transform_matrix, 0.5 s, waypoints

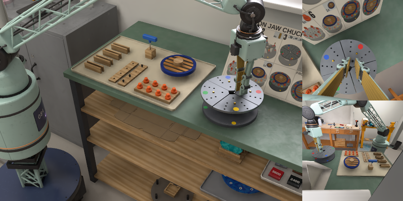R 1035 -78 119, 1 0 -100, 39 -92 1, 20. Base. Camera 778 -1314 1025, -7 78 -62, 100 6 -4
matrix: 0.921 0.389 0.009 1.035 0.389 -0.921 -0.003 -0.078 0.007 0.006 -1.000 0.119; gripper: 0.020
base: 0.000 0.000 0.000

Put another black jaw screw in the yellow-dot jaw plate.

matrix: 0.876 0.482 0.011 1.013 0.482 -0.876 -0.002 -0.068 0.008 0.007 -1.000 0.155
